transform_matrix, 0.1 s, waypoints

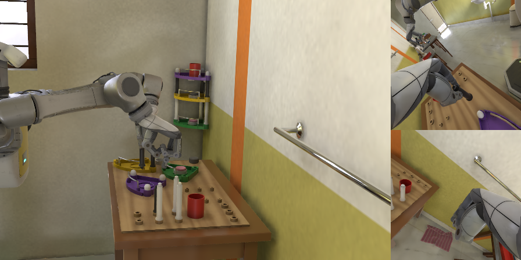R 551 -500 280, 0 1 -100, 100 0 0, 0, tips 22 48 87, 19 51 134, 6 47 80, -11 43 72. L 537 -42 216, 1 -3 -100, 26 97 -3, 4, tips 16 -36 133, 17 -63 135, 7 -48 68, -11 -46 60. Base. Camera 364 -1765 663, 20 95 -22, 98 -20 3
right matrix: 0.001 1.000 0.005 0.551 1.000 -0.002 0.006 -0.500 0.006 0.005 -1.000 0.280; gripper: 0.000; thumb: 0.022 0.048 0.087; index: 0.019 0.051 0.134; middle: 0.006 0.047 0.080; ring: -0.011 0.043 0.072
left matrix: -0.966 0.259 0.007 0.537 0.258 0.966 -0.030 -0.042 -0.015 -0.027 -1.000 0.216; gripper: 0.004; thumb: 0.016 -0.036 0.133; index: 0.017 -0.063 0.135; middle: 0.007 -0.048 0.068; ring: -0.011 -0.046 0.060
base: 0.000 0.000 0.000

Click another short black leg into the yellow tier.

right matrix: 0.006 1.000 -0.001 0.551 1.000 -0.006 0.003 -0.500 0.003 -0.001 -1.000 0.280; thumb: 0.023 0.048 0.087; index: 0.018 0.052 0.134
left matrix: -0.965 0.261 -0.006 0.555 0.261 0.965 -0.011 0.084 0.003 -0.012 -1.000 0.218; gripper: 0.000; thumb: 0.019 -0.066 0.120; index: 0.023 -0.034 0.121
base: 0.000 0.000 0.001
